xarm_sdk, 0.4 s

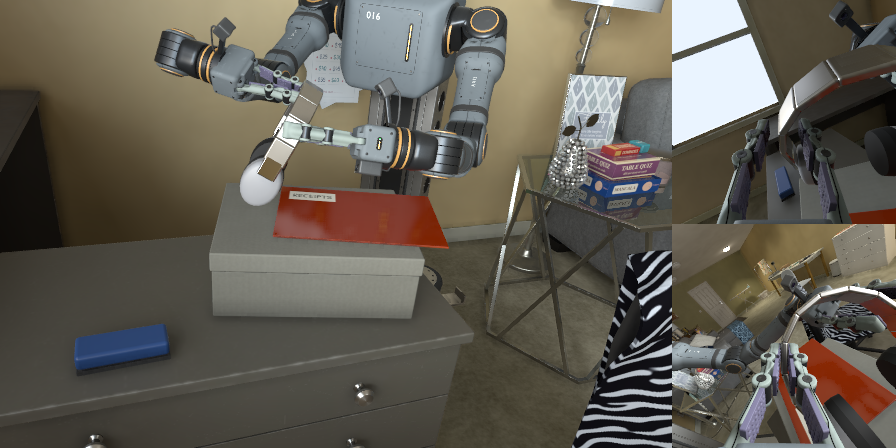R 611 28 995, -17 97 -16, 85 7 -52, 8. L 732 91 971, 53 -84 11, -77 -53 -34, 37. Camera 1383 452 1210, -82 -35 -46, -43 90 9
right.set_servo_cartesian([610.9, 28.0, 995.2, -107.4, -57.2, 24.8])
right.set_gripper_position(60)
left.set_servo_cartesian([732.1, 90.6, 971.3, -72.3, -68.8, -164.2])
left.set_gripper_position(294)

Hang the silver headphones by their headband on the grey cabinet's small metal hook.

right.set_servo_cartesian([610.4, 28.3, 995.8, -107.6, -57.4, 25.0])
right.set_gripper_position(0)
left.set_servo_cartesian([733.7, 87.0, 972.3, -72.4, -68.8, -163.6])
left.set_gripper_position(0)
